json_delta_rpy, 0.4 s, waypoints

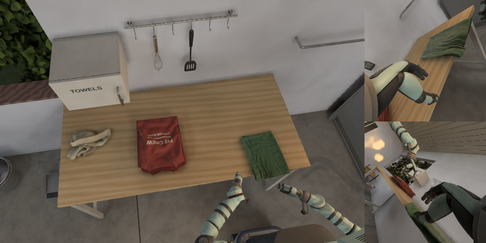R 390 -8 837, 48 64 -60, 36 48 80, 33, tips 13 17 105, 18 62 106, 3 62 105. L 452 253 893, 11 -4 -99, -89 44 -12, 49, tips 12 -9 105, 18 -70 106, 3 -70 106. Base. Camera 138 614 2335, 46 -7 -89, -14 -99 0

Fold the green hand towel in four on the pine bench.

{"right": {"position": {"x": 10.8, "y": -24.4, "z": -0.2}, "rotation": {"roll": -1.7, "pitch": 1.2, "yaw": -14.4}, "grip": 0.50, "thumb": {"thumb_x": -0.3, "thumb_y": -5.3, "thumb_z": 0.0}, "index": {"index_x": 0.0, "index_y": 4.2, "index_z": 0.0}, "middle": {"middle_x": 0.0, "middle_y": 4.2, "middle_z": 0.0}}, "left": {"position": {"x": -18.0, "y": -49.1, "z": -11.5}, "rotation": {"roll": -5.1, "pitch": -11.6, "yaw": 6.8}, "grip": 0.70, "thumb": {"thumb_x": 0.0, "thumb_y": 3.3, "thumb_z": 0.0}, "index": {"index_x": 0.0, "index_y": -3.3, "index_z": 0.0}, "middle": {"middle_x": 0.0, "middle_y": -3.1, "middle_z": 0.0}}, "base": {"forward": 0.0, "left": -0.2, "turn_left": 0.0}}
